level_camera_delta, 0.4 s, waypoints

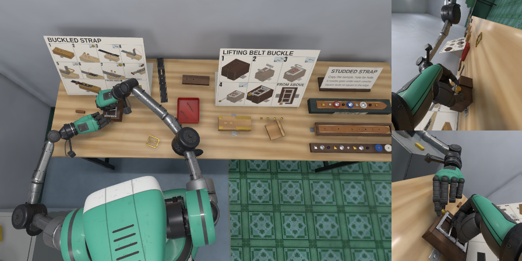R -413 1084 420, -25 97 -5, -95 -26 -19, 0, tips 21 44 81, 18 42 122, 6 43 74, -10 40 66, -22 38 60. L -418 1096 372, 35 71 60, -90 43 1, 15, tips 15 -26 125, 16 -67 125, 7 -44 73, -10 -40 65, -22 -40 59. Base. Camera 1149, 1 96 28, 100 -1 0

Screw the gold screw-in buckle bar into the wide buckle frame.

R504506502500500499500t501500500i502493496m500500500r500499500l500500500 L496504504499499449499t500500500i499501500m500500500r500500500l500501501 B500500500
